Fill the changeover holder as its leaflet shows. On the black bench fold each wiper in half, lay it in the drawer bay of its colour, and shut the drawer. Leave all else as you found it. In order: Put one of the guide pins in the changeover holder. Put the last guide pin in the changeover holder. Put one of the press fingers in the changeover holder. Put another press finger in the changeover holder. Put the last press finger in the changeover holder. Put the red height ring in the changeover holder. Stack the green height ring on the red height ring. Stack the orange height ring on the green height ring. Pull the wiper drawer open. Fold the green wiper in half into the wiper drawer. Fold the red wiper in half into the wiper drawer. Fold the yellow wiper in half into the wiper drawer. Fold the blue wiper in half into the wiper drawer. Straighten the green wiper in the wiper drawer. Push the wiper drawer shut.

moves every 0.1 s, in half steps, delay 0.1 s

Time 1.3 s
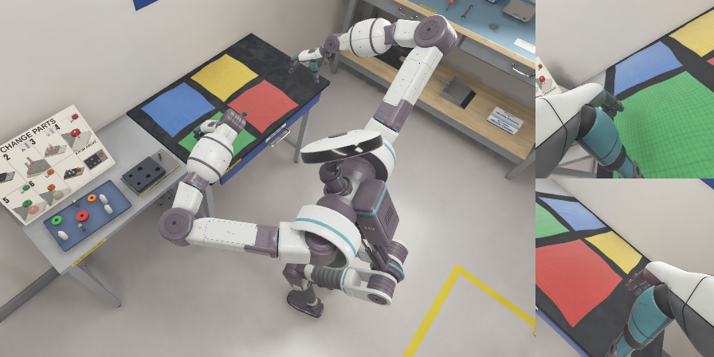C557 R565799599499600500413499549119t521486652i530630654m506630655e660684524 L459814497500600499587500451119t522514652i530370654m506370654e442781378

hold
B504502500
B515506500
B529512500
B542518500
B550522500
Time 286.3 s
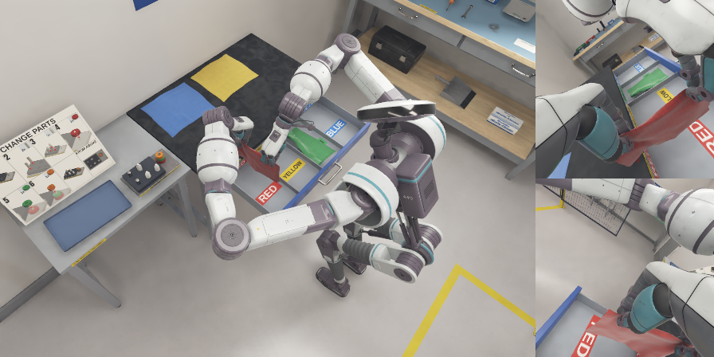C557 R523794457500600501434501425000t521547654i528562655m506559654e599744577 L493797484500600501434500424000t521459653i529441654m507442654e487759359

R504502458e473494477 L504502460
R504502466e479490479 L502502466
R503502472498500500500 L501500472
R503502476 L501502476
R501504482 L501502482
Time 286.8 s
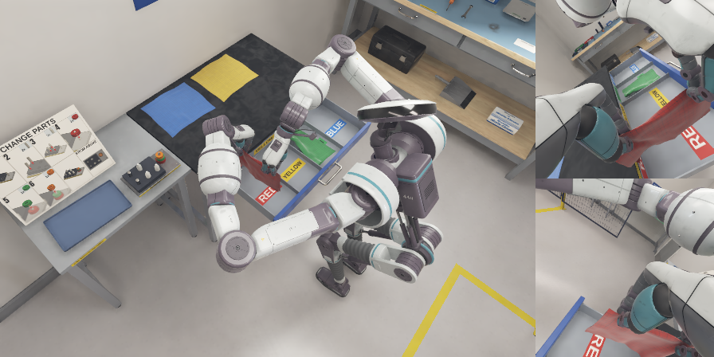C557 R524794447500600500434500425000t521547654i528562655m506559654e593742571 L494797474500600500434500425000t521459653i529441654m507442654e492760349

R501504486 L499504486
R501504488 L497504488
R500506490 L498506490
R500508490 L498506492
R500508492 L498508492
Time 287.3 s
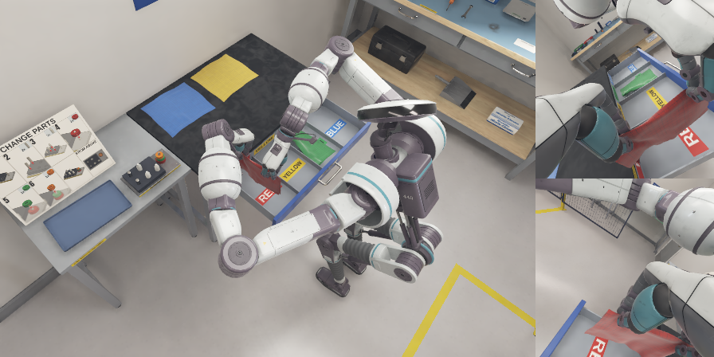C557 R524796444500600500434500425000t521547654i528562655m506559654e590742569 L494799470500600500434500425000t521459653i529441654m507442654e493761346

R498508492 L498510492
R498510492 L498510494
R500510494 L498508494
R500510496 L498508496
R500508496 L500510496
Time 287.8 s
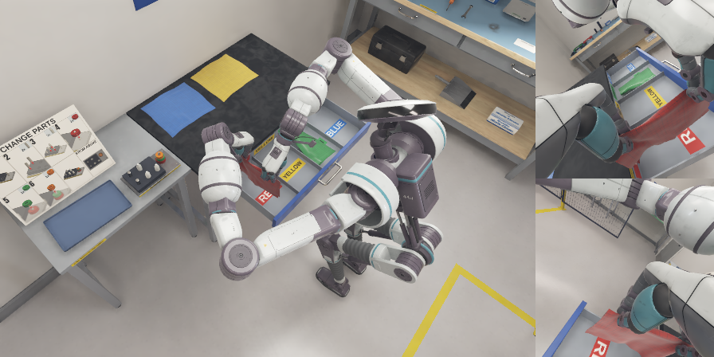C557 R524798442500600500434500425000t521547654i528562655m506559654e588744567 L493801469500600500434500425000t521459653i529441654m507442654e494762344

R500510496 L500510496
R500510496 L498510498
R500510496 L498508498
R500508498 L500508500
hold
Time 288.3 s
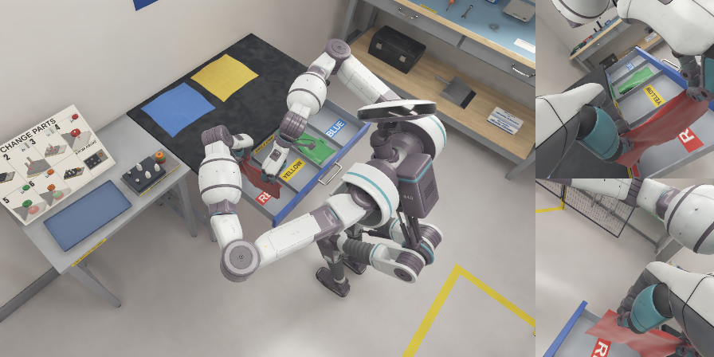C557 R524800441500600500434500425000t521547654i528562655m506559654e588745567 L493804468500600500434500425000t521459653i529441654m507442654e495763343

L500502500
hold
hold
hold
hold
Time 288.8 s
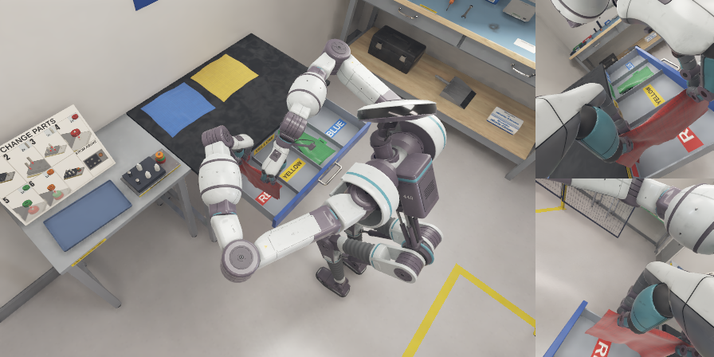C557 R524801441500600500434500425000t521547654i528562655m506559654e587745567 L493804468500600500434500425000t521459653i529441654m507442654e495763343

hold
hold
hold
hold
R500506498e498494496 L500506500
R500514496 L500512498
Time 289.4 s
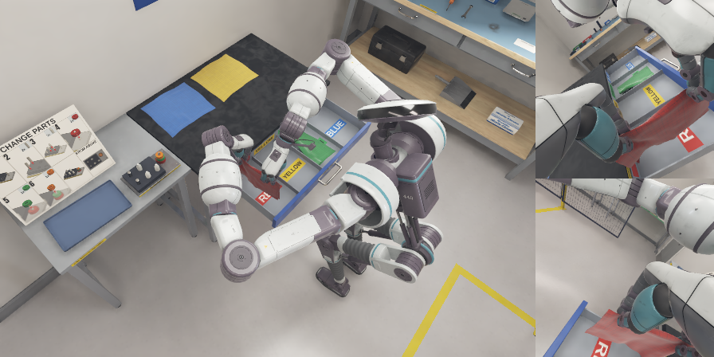C557 R524801441500600500434500425000t521547654i528562655m506559654e587745567 L493804468500600500434500425000t521459653i529441654m507442654e495763343

R500516494 L500516496
R500514494 L500516498500500502500
R502516496 L502518498
R500518496 L502516498
R500518496 L500516496e502496498
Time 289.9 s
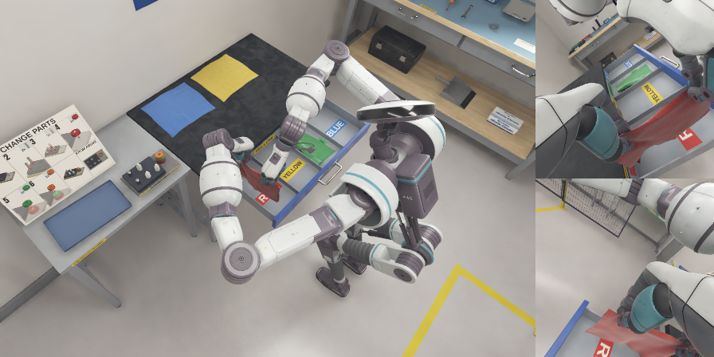C557 R524805440500600500434500425000t521547654i528562655m506559654e586746566 L494808467499600500434500425000t521459653i529441654m507442654e495765342

R498520494 L498520496
R498520494 L498520496
R498520492 L498522496
R498520492 L498520496
R496522492 L498522496
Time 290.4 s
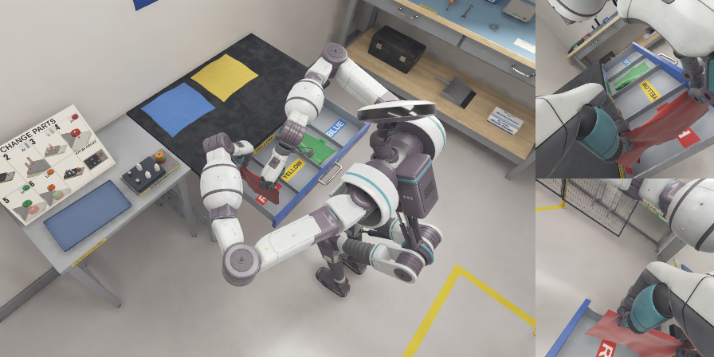C557 R523810439500600500434500425000t521547654i528562655m506559654e585749565 L494813466499600500434500425000t521459653i529441654m507442654e496765341

R494524492 L496524496
R494526490 L494526494
R492526490e489506487 L492526492
R489526487e487504485 L492526492
R489526487e487514487 L492526494
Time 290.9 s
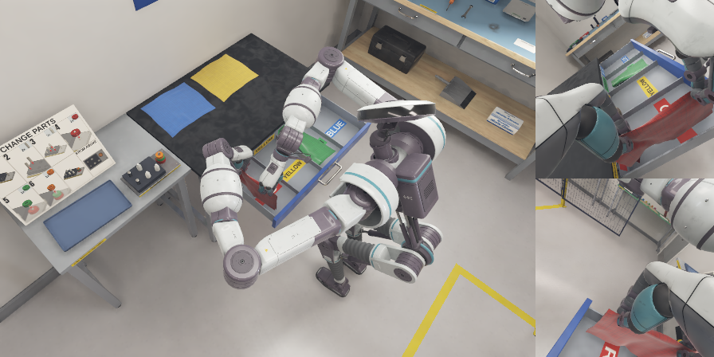C557 R522816436500600500434500425000t521547654i528562655m506559654e582753563 L493819465499600500434500425000t521459653i529441654m507442654e497766339

R490528490500500500500 L492526494
R494522496 L494522498498500500500
R502520502 L500520502498500502500
R513516515 L511516515496502504500
R525514527498500502500 L523512525492500508500
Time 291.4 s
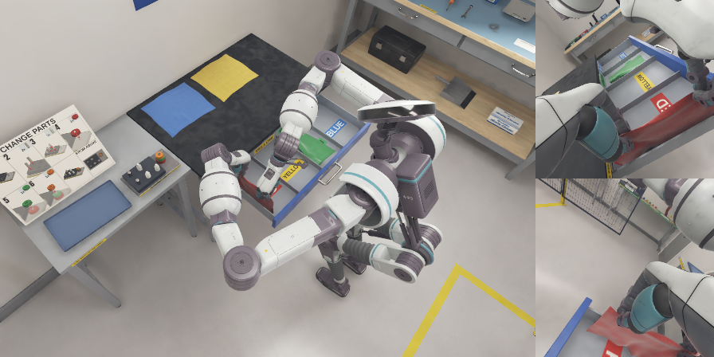C557 R520822435500600500434500425000t521547654i528562655m506559654e580756561 L491826463499600499434499425000t521459653i529441654m507442654e497768339

R529514533 L527512531492500508500
R531516533496500502500e534508536 L527512531492500508500
R527518529e533512533 L525516527492500508500
R525518527498500502500e531514529 L521516525492500508500
R525520527 L521518527492500508500
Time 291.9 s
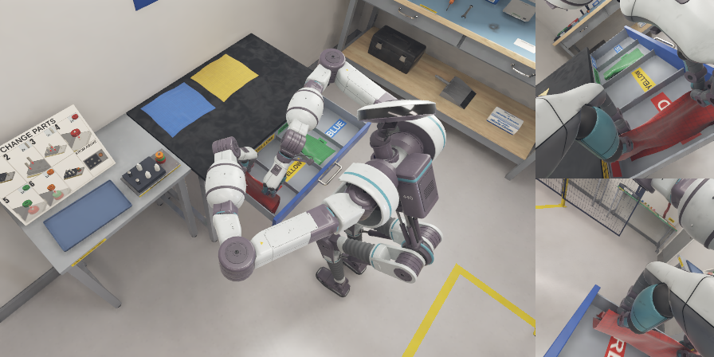C557 R527826442498600498434497425000t521547654i528562655m506559654e588759570 L497829470493599492435489425000t521459653i529441654m507442654e492768347

R525520527498500502500 L521518527492500508500
R523522527 L521520525494500508500e485494533
R521522525498500500500 L519518523494500506500
R521522523498500500500 L517518521494500506500
R521524521498500502500 L517522519492502506500
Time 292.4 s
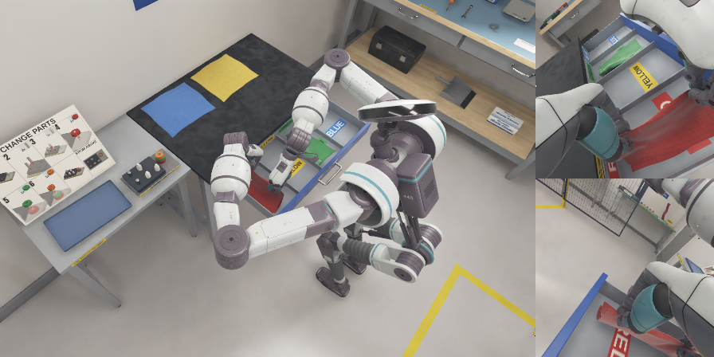C557 R532832449497600497435495425000t521547654i528562655m506559654e596764577 L502834476486598485436480426000t521459653i529441654m507442654e488767356

R517524519 L515520519494500506500
R517522517498500500500 L515520519494500506500
R515520517498500500500 L513518515494500506500
R513520515 L511518515494500506500
R513520515498500502500 L509516512496500506500
